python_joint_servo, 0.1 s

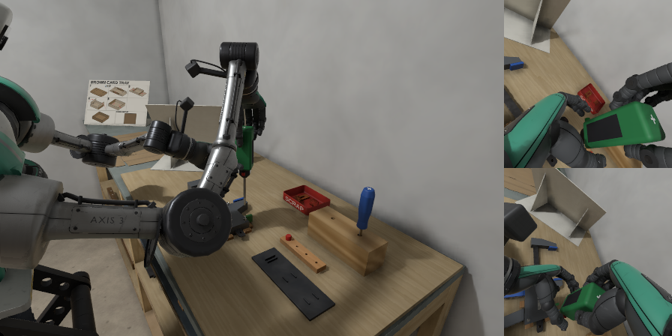R joints 72 15 -33 89 57 -99 0, 543 -27 284, -2 -1 -100, 65 76 -2, 36, tips 15 20 124, 21 71 125, 4 71 125, -12 70 122, -27 66 109. L joints 55 29 -60 119 9 -79 154, 545 -24 207, 59 -73 -33, -64 -68 36, 75, tips 15 -2 125, 23 -92 126, 6 -92 125, -10 -40 66, -21 -39 60. Torso joints 281. Base. Camera 190 -629 508, 49 77 -40, 84 -53 0
right.servo_j([1.254, 0.256, -0.584, 1.557, 0.998, -1.731, -0.007])
right.gripper.move(0.036)
right.move_thumb(0.015, 0.020, 0.124)
right.move_index(0.021, 0.071, 0.125)
right.move_middle(0.004, 0.071, 0.125)
right.move_ring(-0.012, 0.070, 0.122)
right.move_little(-0.027, 0.066, 0.109)
left.servo_j([0.962, 0.511, -1.053, 2.074, 0.159, -1.380, 2.684])
left.gripper.move(0.075)
left.move_thumb(0.015, -0.002, 0.125)
left.move_index(0.023, -0.092, 0.126)
left.move_middle(0.006, -0.092, 0.125)
left.move_ring(-0.010, -0.040, 0.066)
left.move_little(-0.021, -0.039, 0.060)
torso.move(0.281)
base.move(0.000, 0.000, 0.000)

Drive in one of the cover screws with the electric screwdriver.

right.servo_j([1.256, 0.256, -0.583, 1.557, 0.998, -1.732, -0.007])
right.gripper.move(0.021)
right.move_thumb(0.017, 0.059, 0.109)
right.move_index(0.020, 0.049, 0.119)
right.move_middle(0.004, 0.060, 0.121)
right.move_ring(-0.012, 0.064, 0.120)
left.servo_j([0.964, 0.506, -1.053, 2.070, 0.158, -1.379, 2.684])
left.move_thumb(0.015, -0.002, 0.124)
left.move_ring(-0.010, -0.040, 0.065)
